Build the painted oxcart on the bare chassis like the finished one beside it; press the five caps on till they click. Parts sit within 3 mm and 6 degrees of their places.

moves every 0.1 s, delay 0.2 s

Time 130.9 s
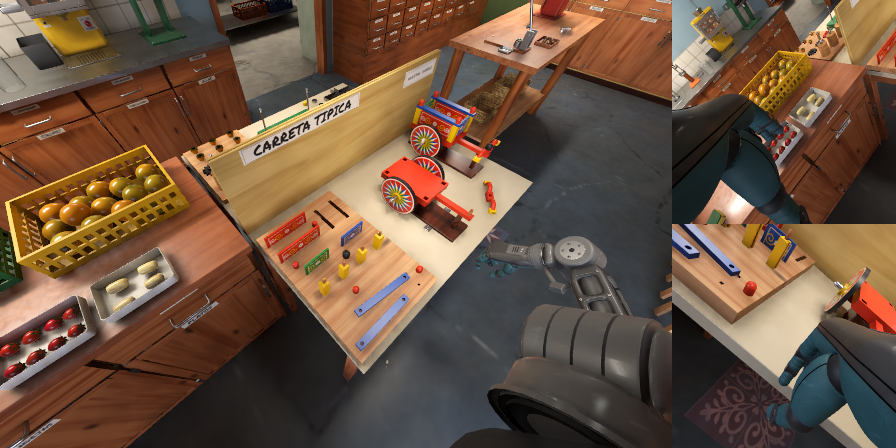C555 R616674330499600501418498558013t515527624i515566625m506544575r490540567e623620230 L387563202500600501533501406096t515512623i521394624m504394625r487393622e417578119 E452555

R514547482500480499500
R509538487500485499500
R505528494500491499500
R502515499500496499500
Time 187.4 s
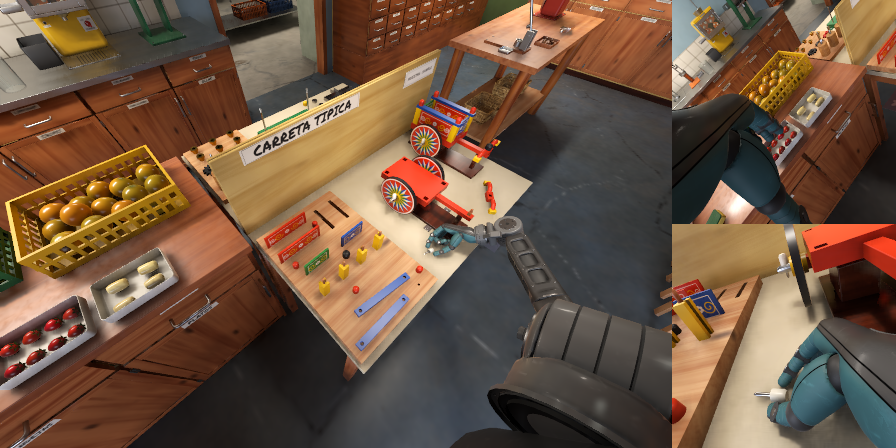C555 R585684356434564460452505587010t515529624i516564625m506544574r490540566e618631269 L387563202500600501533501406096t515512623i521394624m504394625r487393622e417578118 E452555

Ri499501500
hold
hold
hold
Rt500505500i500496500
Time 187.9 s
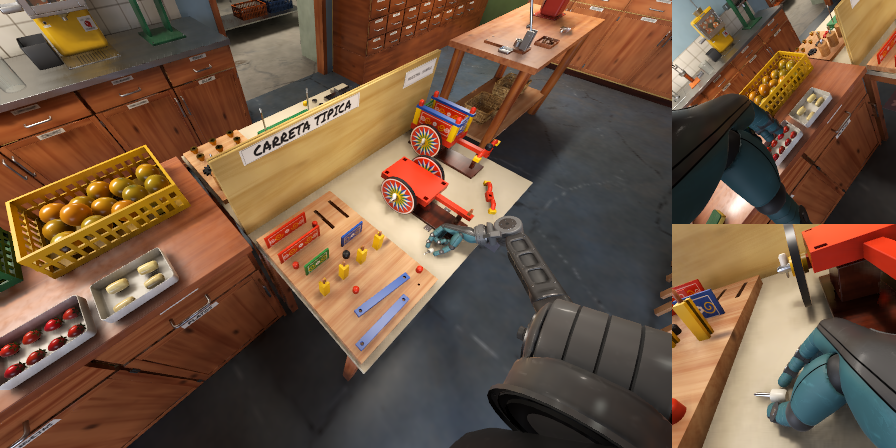C555 R585683356434564460452505587010t515529624i515565625m506544574r490540566e618630269 L387563202500600501533501406096t515512623i521394624m504394625r487393622e417578118 E452555

hold
Rt500505500i500495500
Rt500505500i501495500
R500500499t500504500i501495500
Rt500502499i500497499r500500499
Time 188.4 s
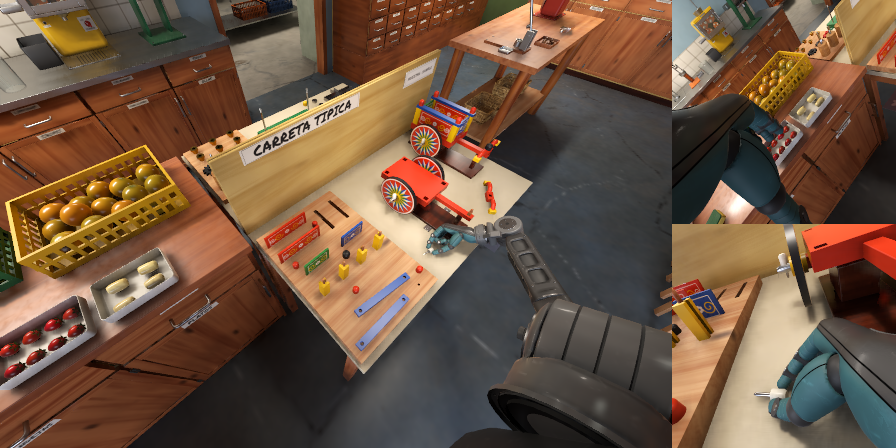C555 R585683356434564460452505587004t515534624i516561626m506544574r490540566e618630269 L387563202500600501533501406096t515512623i521394624m504394625r487393622e417578118 E452555

Rt501506497i501493497m500500498r500500498
Rt501511496i502489496m500500497r500500497
Rt501513496i502489496r500500497
Rm500500497r500500497
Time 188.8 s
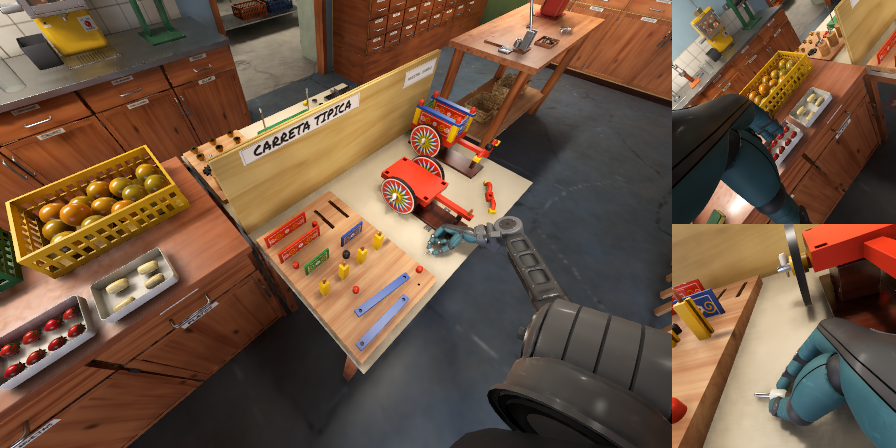C555 R585683356434564460452505587002t515534624i516558625m506544573r490540565e619630269 L387563202500600501533501406096t515512623i521394624m504394625r487393622e417578118 E452555

Ri501488496m500500497r500500497
Rt501512496m500500497r500500497
Rm500500497r500500497
Rt501513496m500500497r500501497
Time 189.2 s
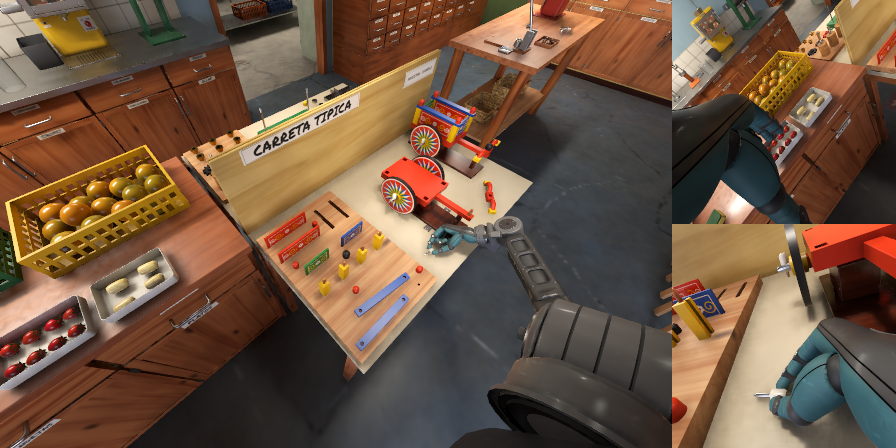C555 R585683356434564460452505587001t515535624i516558625m506544569r490540561e619630269 L387563202500600501533501406096t515512623i521394624m504394625r487393622e417578118 E452555

R500499500m500500497r500501497
R500497500m500500497
R500494500
R500493500t502513496i502487495m500501497r500501499
R500495500
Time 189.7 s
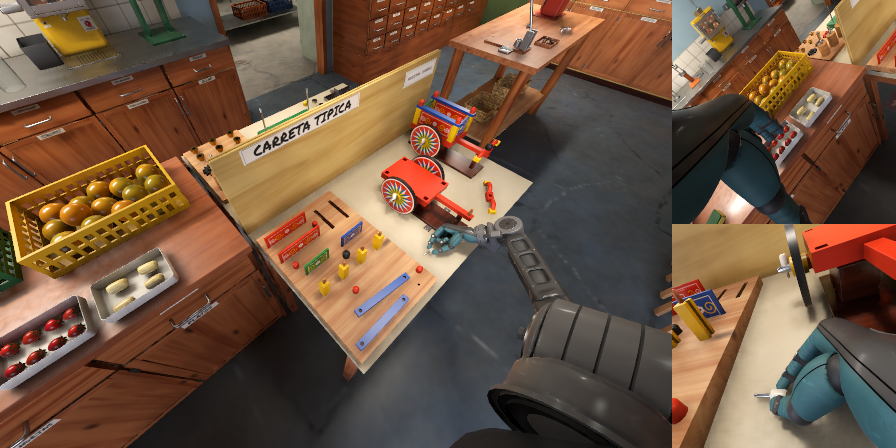C555 R585682356434564460452505587001t515536624i516558625m506544565r490541557e619630269 L387563202500600501533501406096t515512623i521394624m504394625r487393622e417578118 E452555

hold
Rr500501499
hold
R500498500501500499500
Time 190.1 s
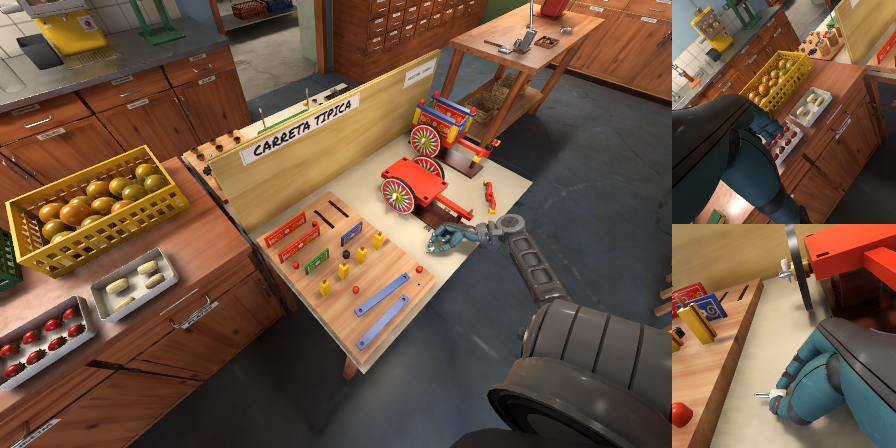C555 R585681356434564460452505587001t515535624i516558625m506545563r490542556e619630268 L387563202500600501533501406096t515512623i521394624m504394625r487393622e417578118 E452555

R498490498503494495500
R495482496506486491500
R493480492510480488500
R490484487512478487500
R489488484513478488500
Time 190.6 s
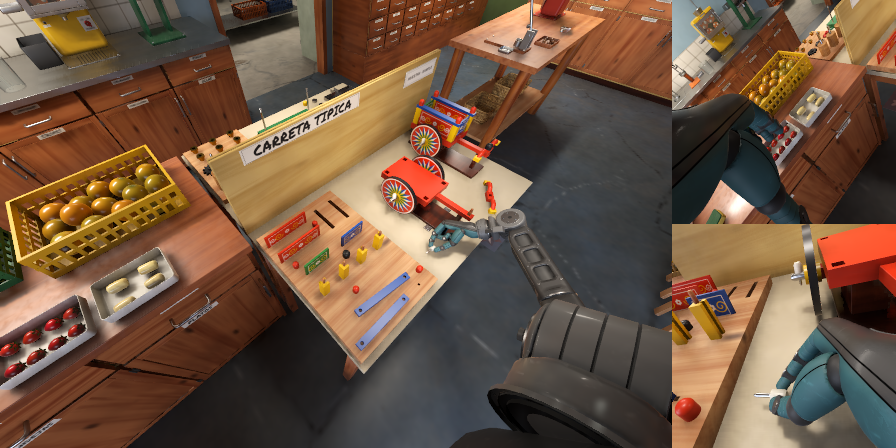C555 R584676355447573457441504580001t515535624i516558625m506545563r490543556e623626269 L387563202500600501533501406096t515512623i521394624m504394625r487393622e417578118 E452555

R489489485513478489500
R490490486514478490500
R490490486515478491500
R491491485516478493500
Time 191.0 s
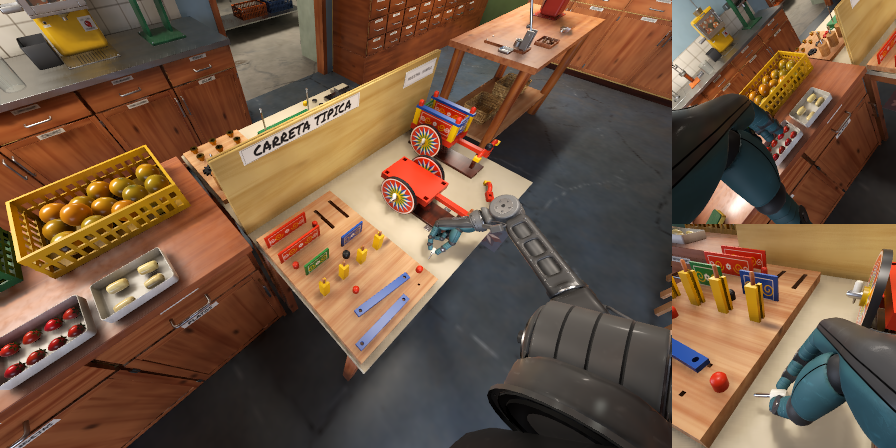C555 R580671348476588460418503557001t515535624i516558625m506545563r490543556e628622268 L387563202500600501533501406096t515512623i521394624m504394625r487393622e417578118 E452555

R492492485517477494500
R492492485517477496500
R492493485517478497500e506493487
R493493485518478499500e506494484
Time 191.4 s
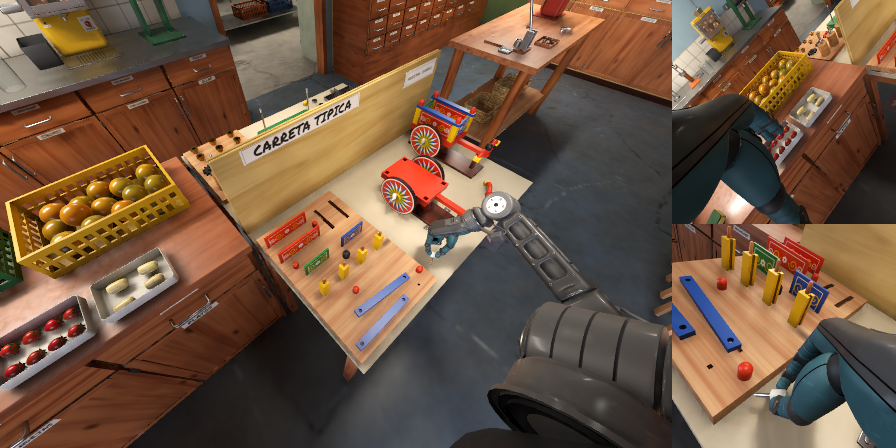C555 R578668343495597476405503531001t515535624i516558625m506545563r490543556e630620265 L387563202500600501533501406096t515512623i521394624m504394625r487393622e417578118 E452555

R493494484518478500500
R493495484517478502500
R494495484517478503500
R494496484517478505500e490511474
